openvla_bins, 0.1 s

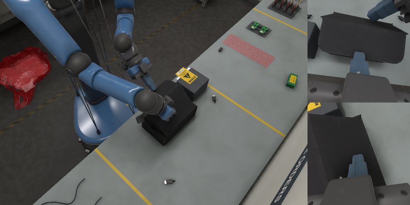R 74 36 966, 44 19 88, 59 68 -44, 0. L -6 -65 1017, 54 79 28, -69 61 -39, 0. Base. Camera 1774, 0 -54 -84

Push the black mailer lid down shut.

127 128 128 128 128 128 0 131 134 131 123 132 125 1 128 128 128
